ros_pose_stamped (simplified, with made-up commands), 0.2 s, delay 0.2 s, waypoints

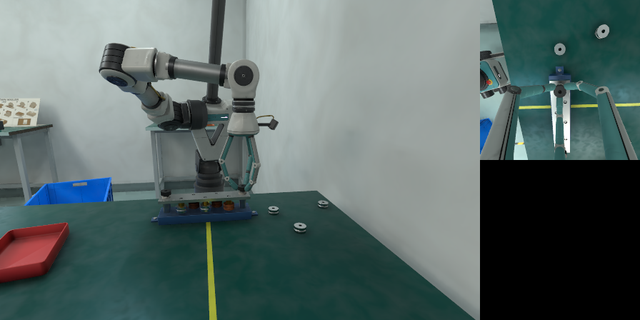R 661 -82 88, 0 0 -100, 70 -72 0, 21, tips 0 -16 199, 14 8 199, -16 9 199. Base. Camera 1295 -349 329, -90 37 -24, 38 93 0
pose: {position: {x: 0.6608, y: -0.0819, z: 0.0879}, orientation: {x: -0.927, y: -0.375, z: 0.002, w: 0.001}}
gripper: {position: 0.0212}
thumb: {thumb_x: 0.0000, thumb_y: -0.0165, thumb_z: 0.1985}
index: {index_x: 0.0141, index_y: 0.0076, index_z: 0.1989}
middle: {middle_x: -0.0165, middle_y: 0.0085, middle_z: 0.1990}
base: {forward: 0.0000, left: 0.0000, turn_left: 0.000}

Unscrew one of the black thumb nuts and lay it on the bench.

pose: {position: {x: 0.6613, y: -0.0820, z: 0.0881}, orientation: {x: -0.590, y: -0.807, z: 0.002, w: 0.000}}
gripper: {position: 0.0065}
thumb: {thumb_x: 0.0000, thumb_y: -0.0055, thumb_z: 0.1955}
index: {index_x: 0.0002, index_y: -0.0004, index_z: 0.1939}
middle: {middle_x: -0.0013, middle_y: 0.0019, middle_z: 0.1940}
base: {forward: 0.0000, left: 0.0003, turn_left: 0.000}
